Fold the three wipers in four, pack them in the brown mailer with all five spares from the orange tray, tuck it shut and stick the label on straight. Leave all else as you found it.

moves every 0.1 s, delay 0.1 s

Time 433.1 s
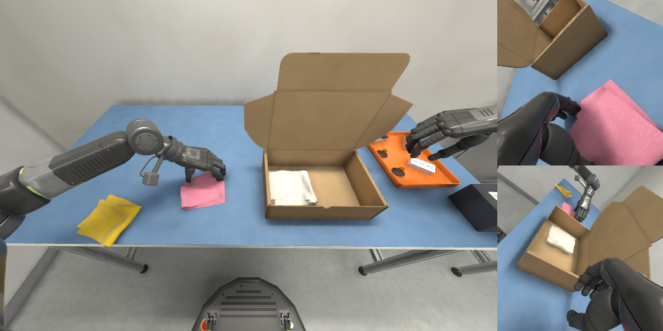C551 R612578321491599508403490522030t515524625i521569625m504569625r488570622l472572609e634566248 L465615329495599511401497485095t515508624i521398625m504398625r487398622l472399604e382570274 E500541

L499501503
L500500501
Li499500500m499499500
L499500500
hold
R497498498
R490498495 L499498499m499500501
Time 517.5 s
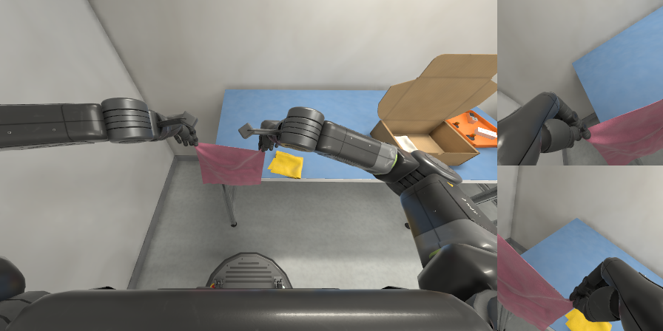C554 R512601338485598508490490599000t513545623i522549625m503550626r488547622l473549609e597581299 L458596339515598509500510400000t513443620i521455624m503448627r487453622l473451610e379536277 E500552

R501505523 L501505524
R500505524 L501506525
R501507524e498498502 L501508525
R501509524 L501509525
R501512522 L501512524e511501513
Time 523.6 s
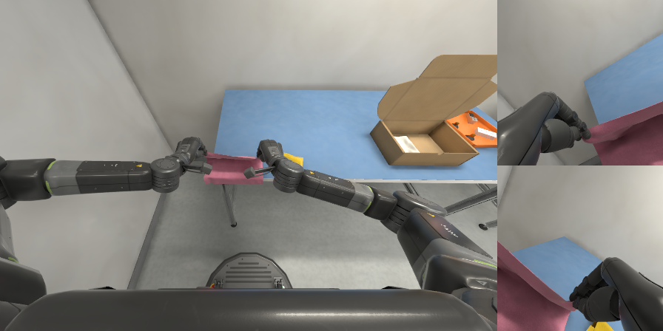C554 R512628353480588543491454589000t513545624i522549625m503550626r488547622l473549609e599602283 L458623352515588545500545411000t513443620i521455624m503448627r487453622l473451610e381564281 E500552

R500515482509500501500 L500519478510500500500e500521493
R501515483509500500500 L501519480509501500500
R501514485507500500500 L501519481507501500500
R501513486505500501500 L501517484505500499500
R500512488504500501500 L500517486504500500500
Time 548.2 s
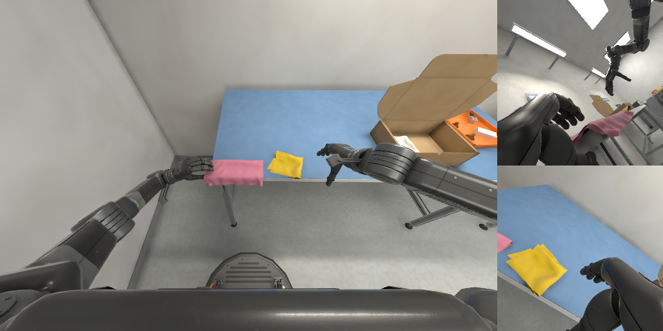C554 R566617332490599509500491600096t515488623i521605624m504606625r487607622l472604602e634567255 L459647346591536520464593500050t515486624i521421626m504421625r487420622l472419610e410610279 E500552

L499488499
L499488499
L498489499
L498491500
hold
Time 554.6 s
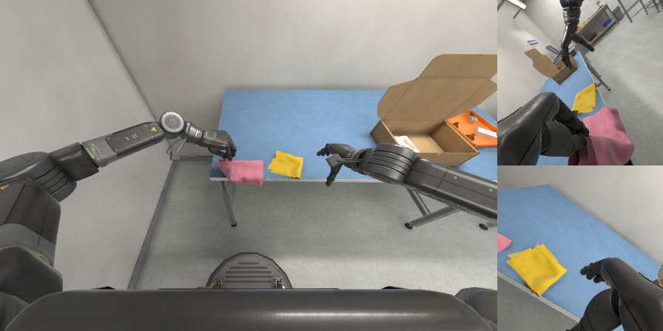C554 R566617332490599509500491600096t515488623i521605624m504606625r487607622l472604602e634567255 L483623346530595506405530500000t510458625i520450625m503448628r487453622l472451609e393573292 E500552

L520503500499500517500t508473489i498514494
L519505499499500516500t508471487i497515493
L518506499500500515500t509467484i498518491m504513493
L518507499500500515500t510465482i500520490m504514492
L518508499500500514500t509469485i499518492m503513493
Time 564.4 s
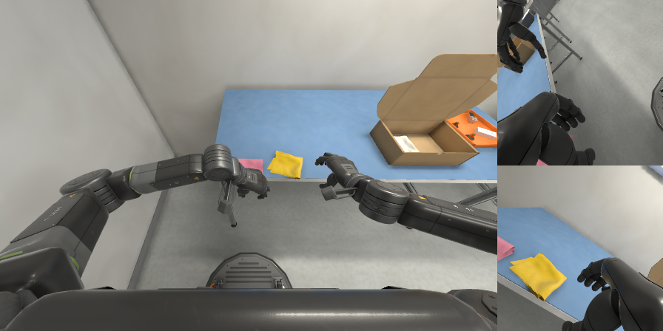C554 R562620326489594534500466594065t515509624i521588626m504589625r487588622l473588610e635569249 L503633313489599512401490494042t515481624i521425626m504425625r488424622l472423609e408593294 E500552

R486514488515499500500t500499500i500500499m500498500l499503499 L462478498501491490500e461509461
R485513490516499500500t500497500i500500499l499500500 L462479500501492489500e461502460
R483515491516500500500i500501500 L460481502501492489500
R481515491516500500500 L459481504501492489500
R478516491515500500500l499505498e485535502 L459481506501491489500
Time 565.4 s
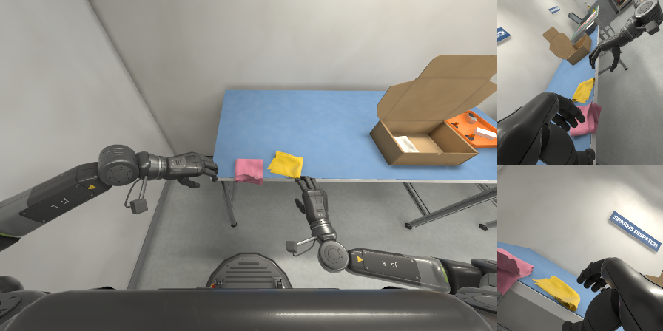C554 R543635318487562577499422563062t515508624i521585625m504585626r487586622l473584611e624598247 L465613316523595519410529466042t515481624i521425626m504425625r488424622l472423609e372580255 E500552

R474512499514500500500l499505498 L467491508500493492500
R473512500513499500500 L469492508500494492500
R473511500513499500500 L472493507501495493500
R473510500513499501500l499504499e471524507 L474493507501495493500
R475509500511500501500l500500499e472521508 L476494507501495494500
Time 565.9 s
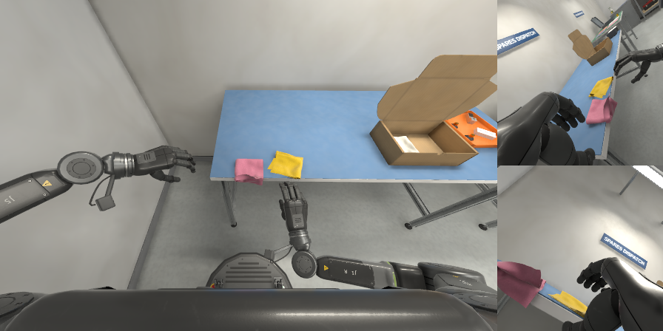C554 R530640318486542590499409542062t515508624i521585625m504585626r487586622l473585610e611613248 L450609319534591523419541458042t515481624i521425626m504425625r488424622l472423609e365565242 E500552

R476508501510500500500 L479495506500496494500
R478506501509500500500 L482496506500497495500
R480505500508499500500l499506498 L485497505500497496500
R488503500505499500500l498507498 L491498504
R496501501502500500500 L497499502
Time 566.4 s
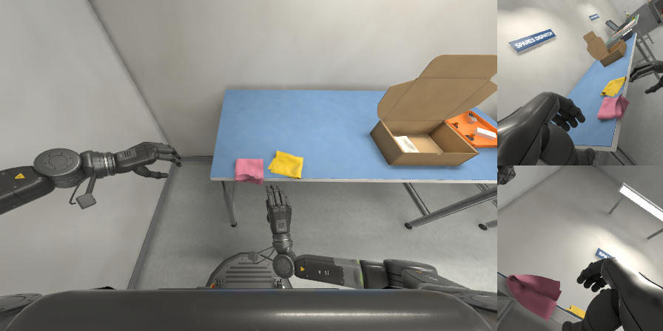C554 R519643317485527595499404527062t515508624i521585625m504585626r487586622l474583611e598622251 L440607322540588526426548453042t515481624i521425626m504425625r488424622l472423609e364555237 E500552

hold
Rl500500499
hold
hold
Rl499506498
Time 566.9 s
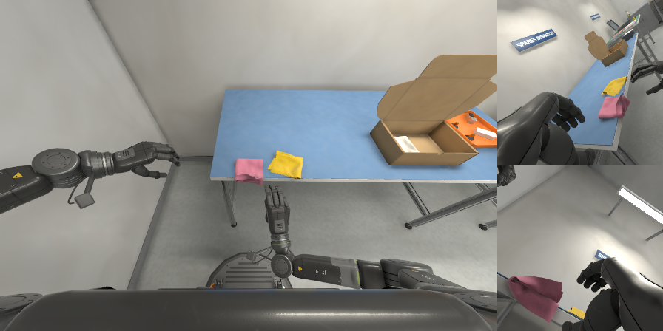C554 R518643318486526595500403526062t515508624i521585625m504585626r487586622l474581611e596623251 L440607322540588526426548453042t515481624i521425626m504425625r488424622l472423609e364554237 E500552

R502501501 L502500501
R503501502 L503500501
hold
hold
hold
R495500502501500500500t500498500i500502500m500502500r500502500l499505499
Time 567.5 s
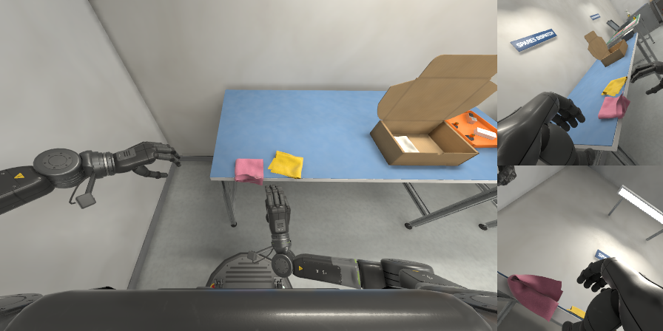C554 R519643318486526595500404526062t515508624i521585625m504585626r487586622l474584611e597622251 L440607322540588526426548453042t515481624i521425626m504425625r488424622l472423609e364555237 E500552

R489501504503500501500t500492500i500508500m500508500r500508500l499510497
R483502507505500501500t500489500i500511500m500511500r500511500
R481503509506500500500l499508497
R480504512506500500500l499506498
R480504513506500500500
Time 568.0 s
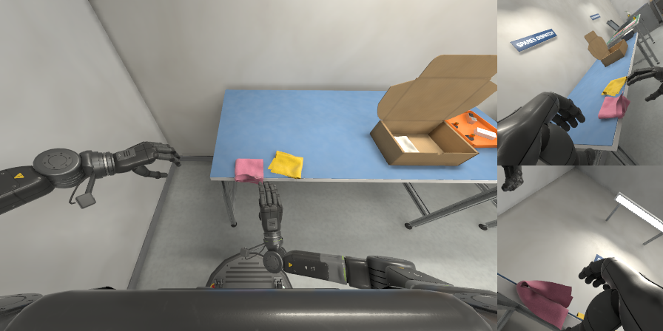C554 R513644320485520597500402521082t515498624i521596626m504596626r487596622l473594608e590625253 L440607322540588526426548453042t515481624i521425626m504425625r488424622l472423609e364555237 E500552

R480504514507500500500
R480504514507500500500
R482504515507500500500
R485504516506500500500
R488504515505500500500
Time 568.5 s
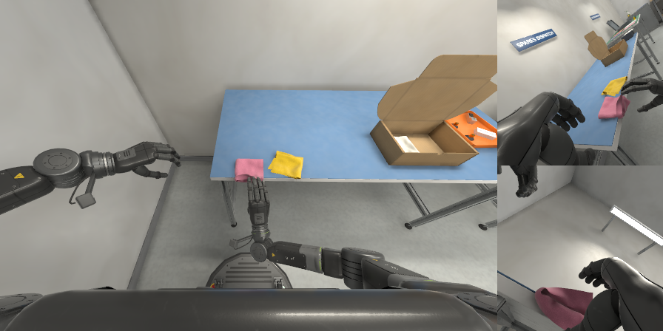C554 R503646327486508599500400509084t515497624i521596626m504597626r487597622l472598606e576628258 L440607322540588526426548453042t515481624i521425626m504425625r488424622l472423609e364555237 E500552

R490503512504500500500
R494501508503500500500
R498500503
hold
hold
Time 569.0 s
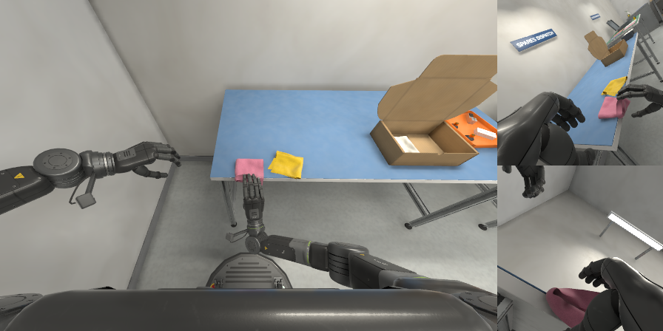C554 R499647332486502599500400502084t515497624i521596626m504597626r487597622l472598606e568629262 L440607322540588526426548453042t515481624i521425626m504425625r488424622l472423609e364555237 E500552

hold
R501500504
R501500508
R501499512
R501499513
R501499512
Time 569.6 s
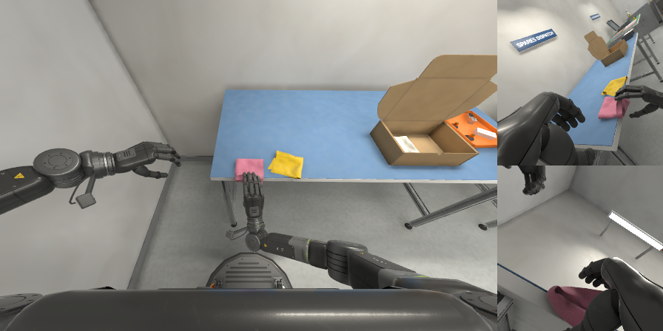C554 R499647335486502599500400502084t515497624i521596626m504597626r487597622l472598606e567628263 L440607322540588526426548453042t515481624i521425626m504425625r488424622l472423609e364555237 E500552

R501499510
R501499507499499500500
R501498505
R501496501
R501493498
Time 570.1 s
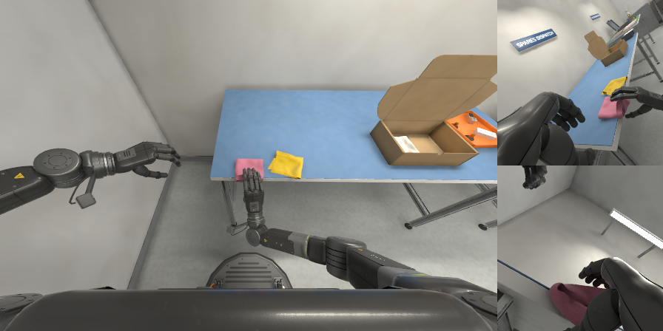C554 R499646338485503599500400503084t515497624i521596626m504597626r487597622l472598606e567628265 L440607322540588526426548453042t515481624i521425626m504425625r488424622l472423609e364555237 E500552

R501493495
R501494494
R501494495
R501494498
R501496499
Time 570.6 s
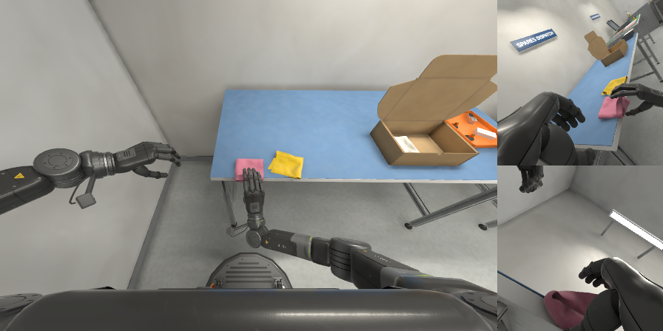C554 R499643336485503599500400503084t515497624i521596626m504597626r487597622l472598606e569628264 L440607322540588526426548453042t515481624i521425626m504425625r488424622l472423609e364555237 E500552

R501498500
hold
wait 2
R499502499500501500500
R497504498501501500500
R494504498
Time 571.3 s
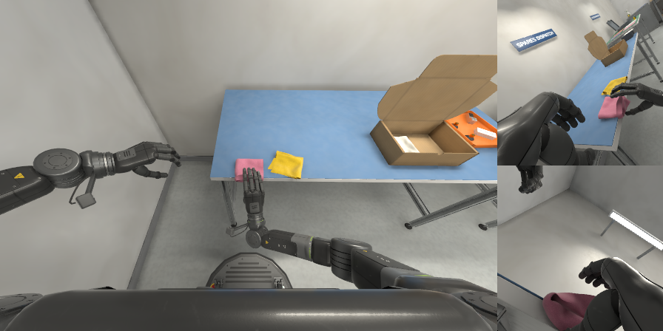C554 R499643336485503599500400503084t515497624i521596626m504597626r487597622l472598606e570628264 L440607322540588526426548453042t515481624i521425626m504425625r488424622l472423609e364555237 E500552

R493502499
R490500500
R488499501
R487497502
R487496502
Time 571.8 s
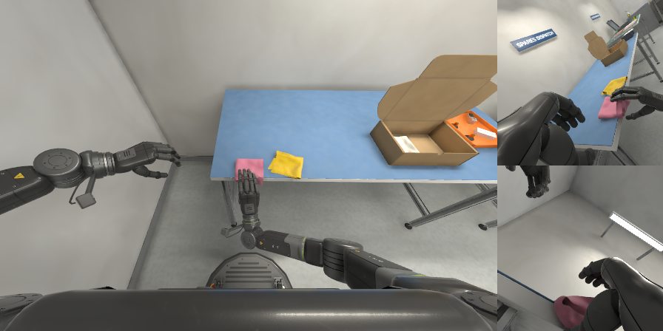C554 R493644336486502599500400502084t515497624i521596626m504597626r487597622l472598606e565628264 L440607322540588526426548453042t515481624i521425626m504425625r488424622l472423609e364555237 E500552

R490495503
R492493503
R497491502
R499489501
R502490500
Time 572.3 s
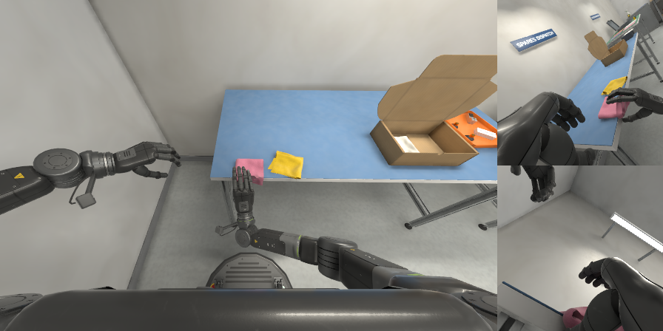C554 R489641336486502599500400502084t515497624i521596626m504597626r487597622l472598606e561628265 L440607322540588526426548453042t515481624i521425626m504425625r488424622l472423609e364555237 E500552

R503491500
hold
R501497500
hold
hold
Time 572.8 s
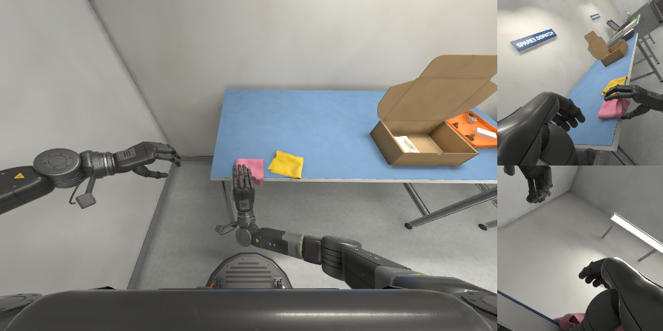C554 R490638336486502599500400502085t515497624i521596626m504597626r487597622l472598606e564628265 L440607322540588526426548453042t515481624i521425626m504425625r488424622l472423609e364555237 E500552

hold
R503502497497500500500
R505504494495500500500
R507505493493500500500
R507504495492500501500
R506503497491500501500
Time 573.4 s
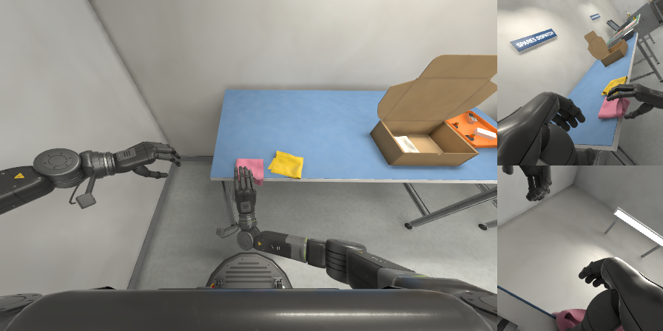C554 R491640334486509599500400509084t515497624i521596626m504597626r487597622l472598606e566628264 L440607322540588526426548453042t515481624i521425626m504425625r488424622l472423609e364555237 E500552

R505502500490500500500
R504501501489500500500e511499498
R505501502488500500500
R504501502487501500500
R505501503486501500500 L501499501
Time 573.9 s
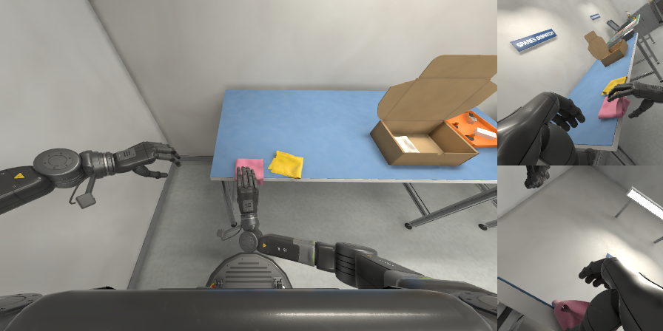C554 R493641334486527595500404527085t515497624i521596626m504597626r487597622l472598606e572628261 L440607322540588526426548453042t515481624i521425626m504425625r488424622l472423609e364555237 E500552

R504500503485501500500
R505499504485501500500
R504499503485501500500
R504499502484501500500
R504498502482501499500
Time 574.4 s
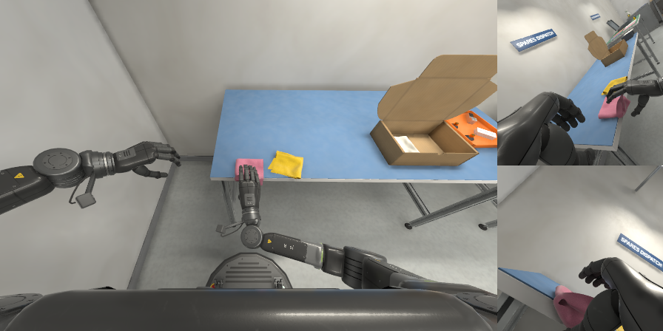C554 R495643335487550586501414551085t515497624i521596626m504597626r487597622l472598606e576628258 L440607322540588526426548453042t515481624i521425626m504425625r488424622l472423609e364555237 E500552

R504498502480501499500e503499501
R504497502480501499500
R504498502481501500500
R503498501483501500500
R502500500486500499500
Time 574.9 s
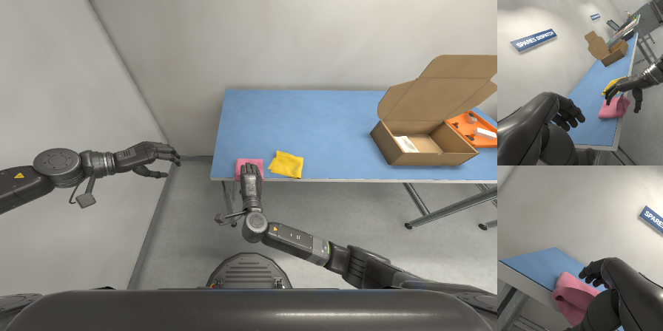C554 R497643335489575565501435576085t515497624i521596626m504597626r487597622l472598606e577628259 L440607322540588526426548453042t515481624i521425626m504425625r488424622l472423609e364555237 E500552

R501503499491500499500
R501507498
R501510495
R500510491
R499507487
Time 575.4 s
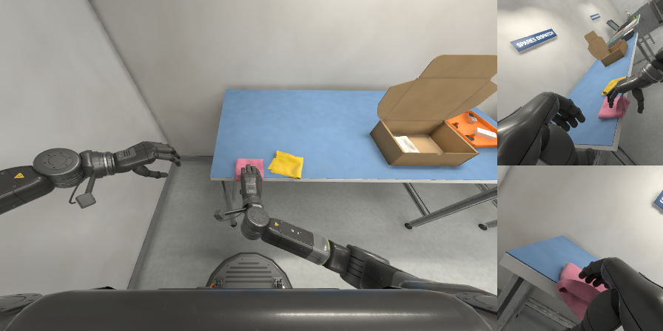C554 R497645334490582557500443582085t515497624i521596626m504597626r487597622l472598606e576628259 L440607322540588526426548453042t515481624i521425626m504425625r488424622l472423609e364555237 E500552

R497504483e499502493
R497502482
R498503483
R499504485499500500500
R500505486
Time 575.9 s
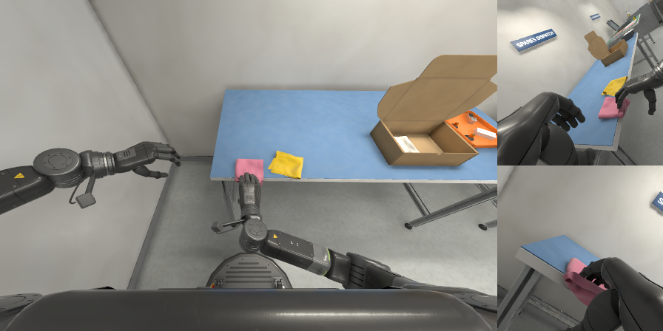C554 R496648326490582557500443582085t515497624i521596626m504597626r487597622l472598606e576630254 L440607322540588526426548453042t515481624i521425626m504425625r488424622l472423609e364555237 E500552

R501505488
R501506488
R501505489
R501504490
R501504491
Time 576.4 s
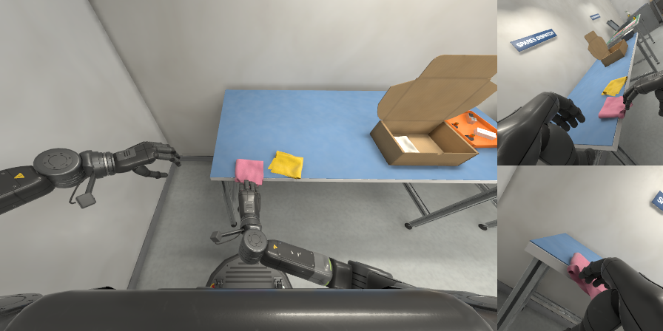C554 R496651319490582556500444583085t515497624i521596626m504597626r487597622l472598606e577631250 L440607322540588526426548453042t515481624i521425626m504425625r488424622l472423609e364555237 E500552

R500503492
R500502495
hold
R501500500
hold
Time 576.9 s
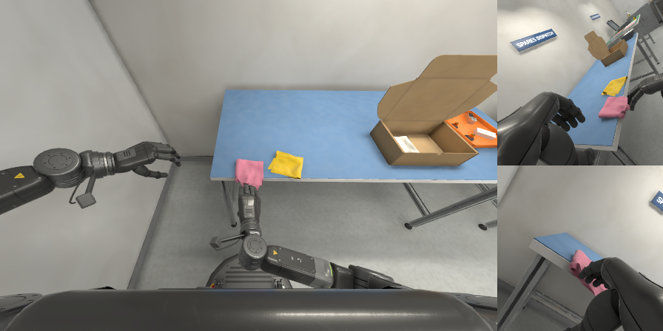C554 R495652317490582556500444583085t515497624i521596626m504597626r487597622l472598606e577631248 L440607322540588526426548453042t515481624i521425626m504425625r488424622l472423609e364555237 E500552

hold
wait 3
R501500497503500500500
R501500493506500500500t500502500i500498500m500498500r500498500
R501501491509500501500t500506501m500499500l501498501e502500496
R501500494510500501500t500502500m500498500l500501500
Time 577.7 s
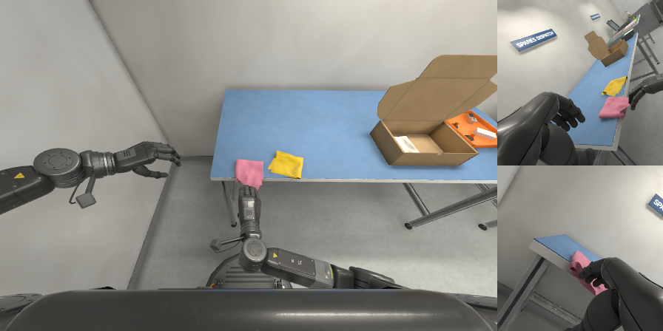C554 R496652315491580559500441580084t515497624i521596626m504596626r487597622l472598606e577631246 L440607322540588526426548453042t515481624i521425626m504425625r488424622l472423609e364555237 E500552

R502500499512500501500t500507501i500497501m500498500l500498501
R502499503512500500500t500513501i500493501m500496500
R503498506513499500500t500498500i500500499m500500499
R504496508514499501500i500503499m500501500
R506496510515498501500
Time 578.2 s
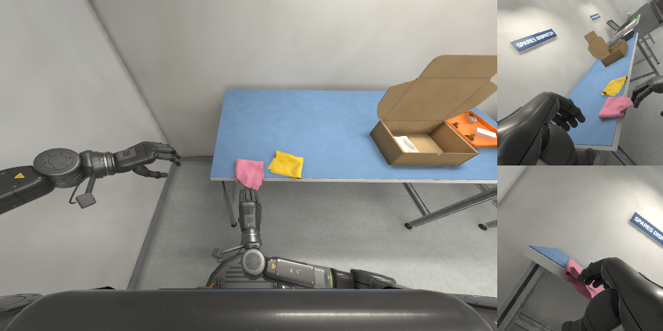C554 R496651315490567574500426567068t515508626i521590626m504593625r487595622l472596607e579631246 L440607322540588526426548453042t515481624i521425626m504425625r488424622l472423609e364555237 E500552

R507496511515499501500
R506497510515499501500t500499499
R505498509516499501500i500498500m500497500r500498500l501498501
R504500508516499501500t500502500m500499500r500497500
R504501506515499500500t500513501i500492501m500495500
